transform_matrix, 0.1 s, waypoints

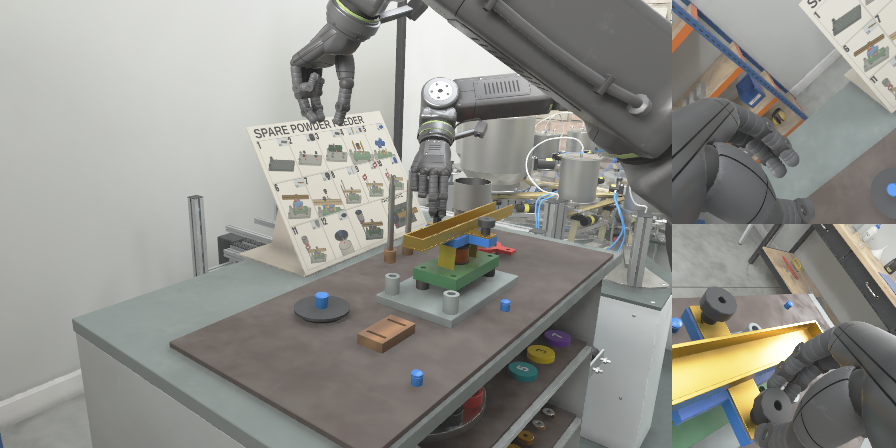R 520 -124 143, -3 5 -100, -47 88 6, 23, tips 12 21 105, 20 56 106, 5 56 106, -8 34 56, -18 32 50. L 534 139 321, 0 0 -100, -100 0 0, 25, tips 13 -21 105, 20 -58 105, 5 -58 105, -8 -34 56, -18 -33 50. Base. Camera 29 688 397, 64 -71 -29, -75 -67 0
right matrix: -0.881 -0.472 -0.031 0.520 -0.473 0.879 0.054 -0.124 0.002 0.062 -0.998 0.143; gripper: 0.023; thumb: 0.012 0.021 0.105; index: 0.020 0.056 0.106; middle: 0.005 0.056 0.106; ring: -0.008 0.034 0.056; little: -0.018 0.032 0.050
left matrix: 0.001 -1.000 -0.004 0.534 -1.000 -0.001 0.000 0.139 0.000 0.004 -1.000 0.321; gripper: 0.025; thumb: 0.013 -0.021 0.105; index: 0.020 -0.058 0.105; middle: 0.005 -0.058 0.105; ring: -0.008 -0.034 0.056; little: -0.018 -0.033 0.050
base: 0.000 0.000 0.000

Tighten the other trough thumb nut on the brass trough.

right matrix: -0.964 -0.263 -0.022 0.520 -0.264 0.962 0.065 -0.125 0.005 0.068 -0.998 0.144; gripper: 0.005; thumb: 0.016 0.053 0.092; index: 0.018 0.043 0.101; middle: 0.005 0.042 0.099; ring: -0.008 0.034 0.053; little: -0.017 0.032 0.048
left matrix: 0.002 -1.000 -0.001 0.533 -1.000 -0.002 0.007 0.138 -0.007 0.001 -1.000 0.321; thumb: 0.013 -0.020 0.104; little: -0.017 -0.033 0.050
base: 0.000 0.001 0.000
